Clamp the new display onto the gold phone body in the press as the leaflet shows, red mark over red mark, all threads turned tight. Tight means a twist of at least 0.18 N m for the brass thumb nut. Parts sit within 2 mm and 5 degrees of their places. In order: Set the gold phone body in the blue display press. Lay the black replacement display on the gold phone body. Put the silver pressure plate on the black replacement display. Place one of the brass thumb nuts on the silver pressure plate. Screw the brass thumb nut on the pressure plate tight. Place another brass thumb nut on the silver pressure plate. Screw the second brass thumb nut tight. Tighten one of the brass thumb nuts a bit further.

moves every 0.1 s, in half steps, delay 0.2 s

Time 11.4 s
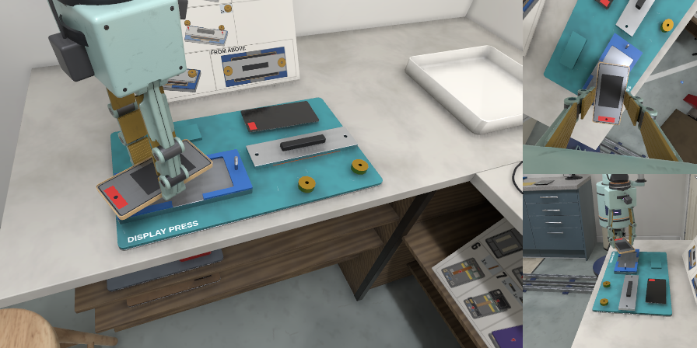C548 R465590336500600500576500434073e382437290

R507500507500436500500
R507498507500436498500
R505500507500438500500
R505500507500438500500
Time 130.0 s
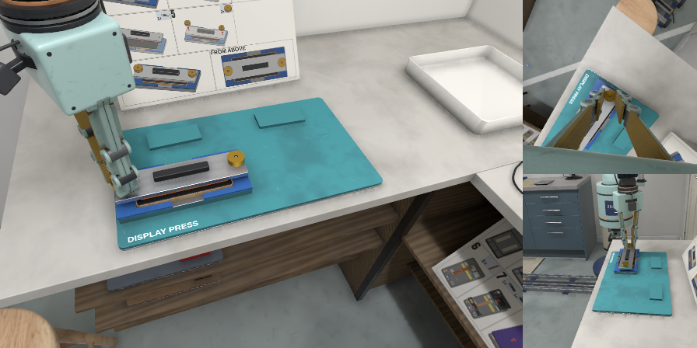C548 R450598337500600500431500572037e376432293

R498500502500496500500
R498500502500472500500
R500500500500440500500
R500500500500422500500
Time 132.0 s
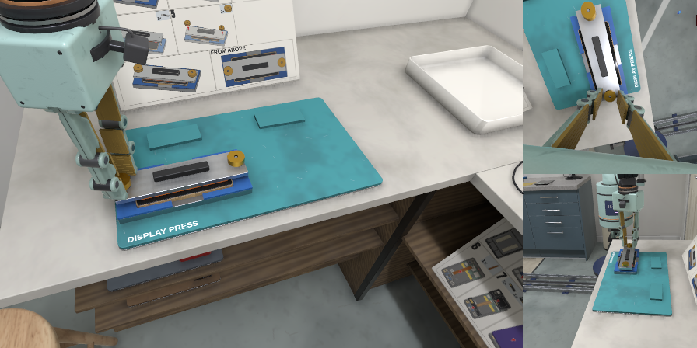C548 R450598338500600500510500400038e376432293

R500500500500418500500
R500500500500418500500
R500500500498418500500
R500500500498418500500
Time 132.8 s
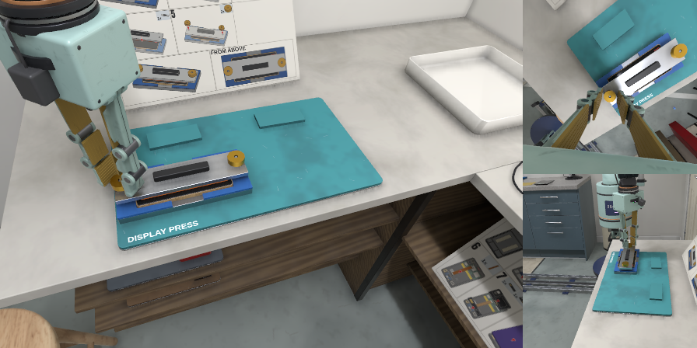C548 R450598337500600500596500474038e376432293

R500500500500418500500
R500500500500416500500
R500500500500416500500
R500500500500418500500
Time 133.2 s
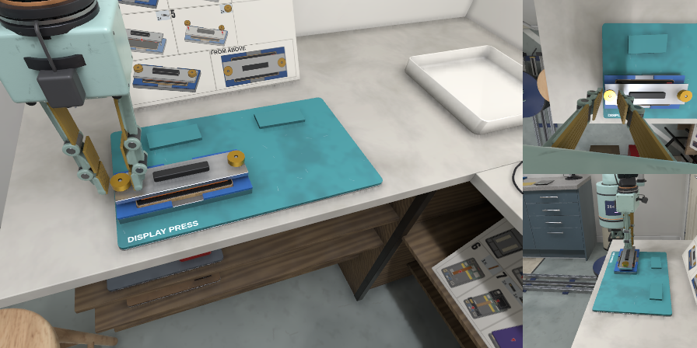C548 R450598337500600500594500533038e376432293

R500500500500418500500
R500498500500418500500
R500500500500418500500
R500500500500418500500
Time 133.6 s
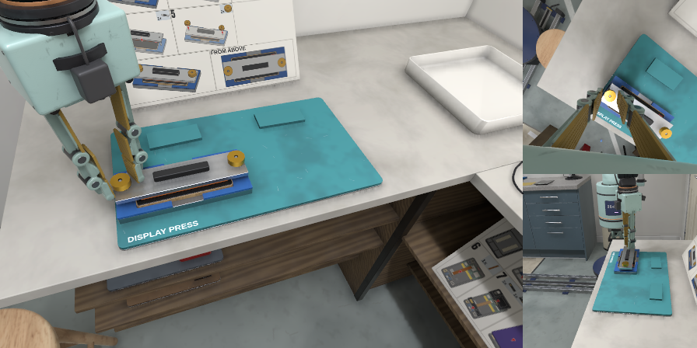C548 R450598337500600500559500581038e376432293

R500500500500418500500
R500500500500432500500
R500500500500464500500
hold
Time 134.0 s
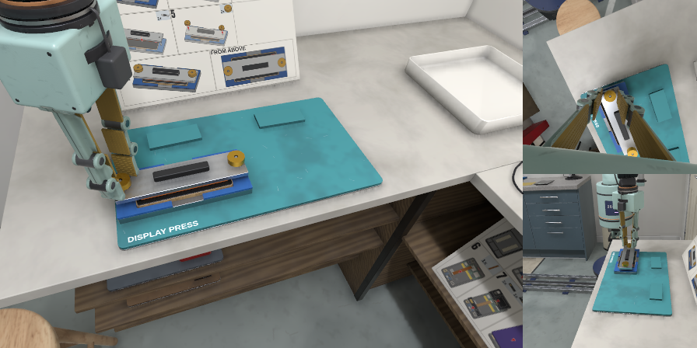C548 R450597337500600500506500600038e376432293

hold
R500500500500502500462
hold
hold
hold
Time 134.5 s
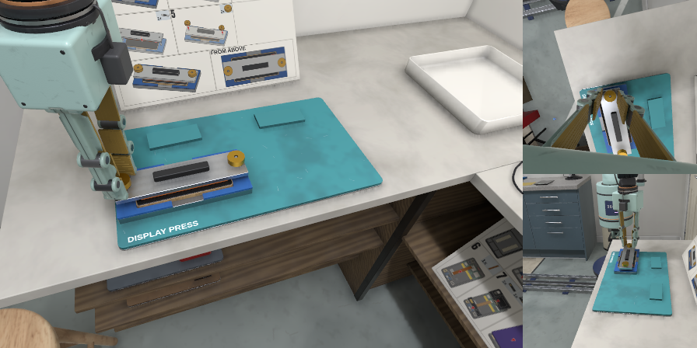C548 R450598337500600500502500600038e376432293

hold
hold
R500498500500514500500
R500498500500546500500
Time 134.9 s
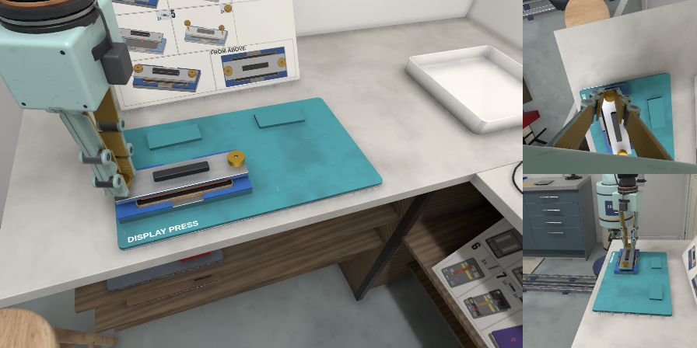C548 R450598337500600500502500600027e376432293

R500500500500574500500
R500500500500584500500
R500498500500584500500
R500498500500584500500
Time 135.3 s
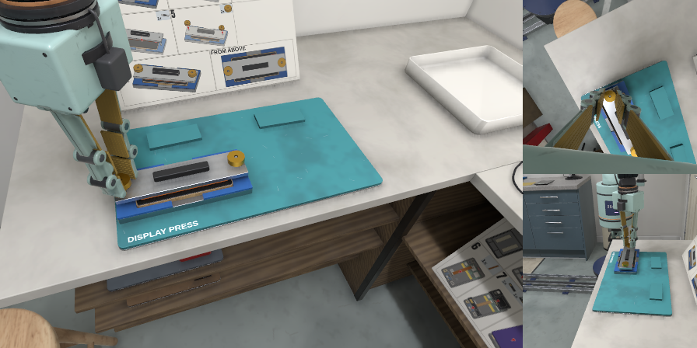C548 R450598337500600500538500592027e376432293

R500500500500584500500
R500500500500582500500
R500498500500584500500
R500498500500584500500
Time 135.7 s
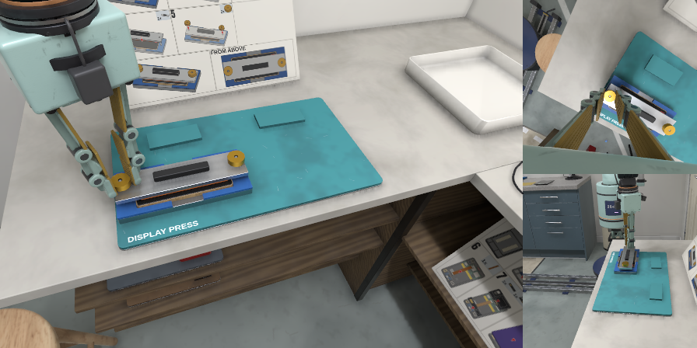C548 R450598337500600500584500554027e376432293

R500498500500584500500
R500498500500584500500
R500498500500584500500
R500498500500582500500
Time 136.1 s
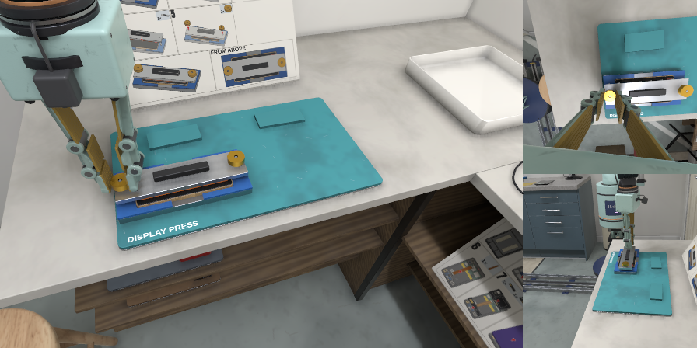C548 R450598337500600500600500496027e376432293

R500498500500582500500
R500498500500584500500
R500498500500584500500
R502498500500584500500
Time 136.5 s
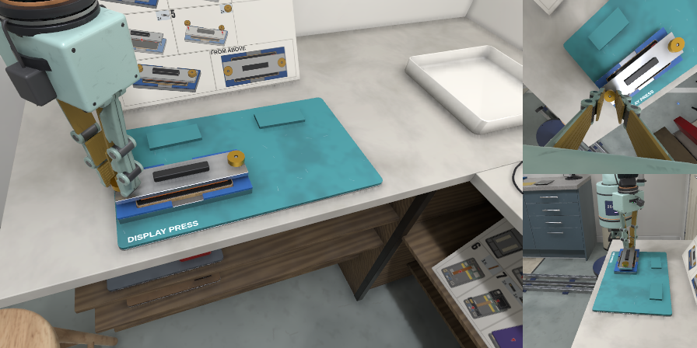C548 R449598337500600500580500440027e376432293

R502498500500584500500
R502498500500582500500
R500498500500574498500
R500498500500566498500
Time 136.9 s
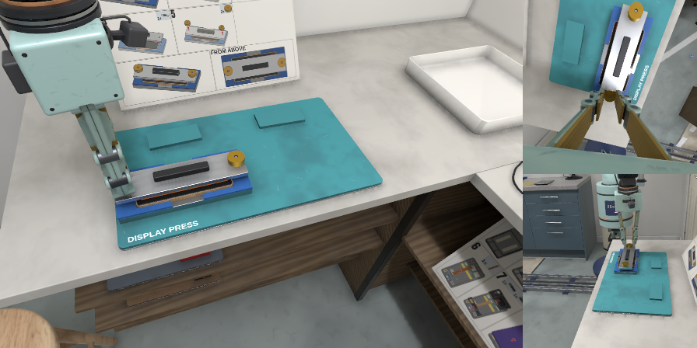C548 R449598337500600500531500405027e376432293

R502498500500564500500
R502498500500564502500
R502498500500564500500
R500498500500564498500
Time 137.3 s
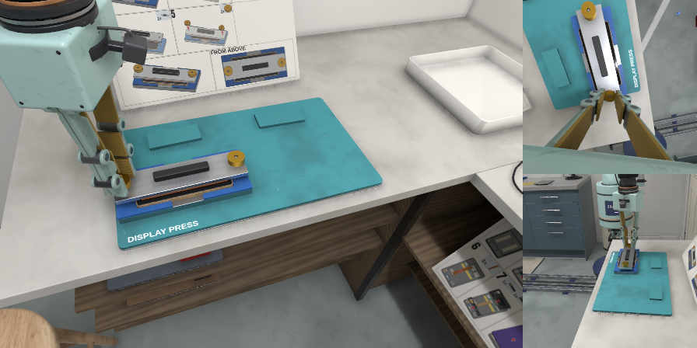C548 R449598338500600500483500401027e376432293

R498500500500564498500
R500500500500558500500
R500500500500534500500
R500500500500512500500
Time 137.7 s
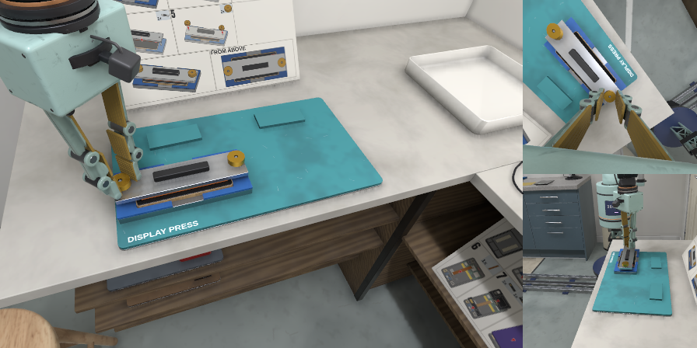C548 R450598337500600500442500418030e376432293

hold
hold
R500500500500518500500
R500500500500538500500
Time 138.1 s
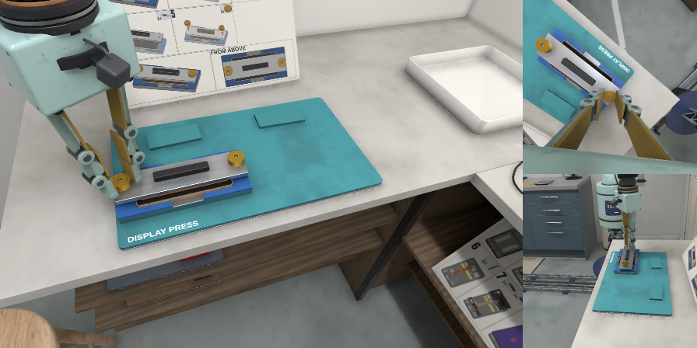C548 R450598337500600500434500425029e376432293

R500500500500548500500
R500500500500548500500
R500500500500548500500
R500500500500546500500
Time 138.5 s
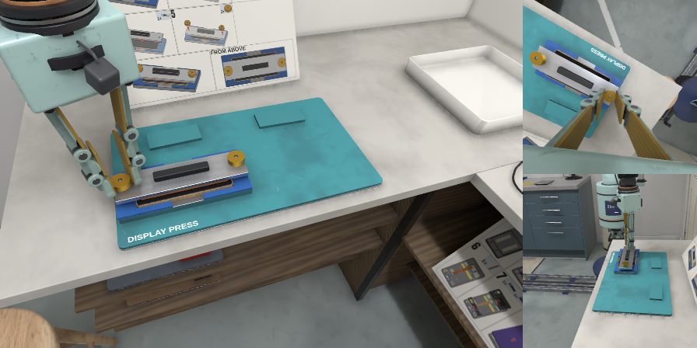C548 R450598337500600500417500444028e376432293

R500500500500530500500
hold
R500500500500504500500
hold
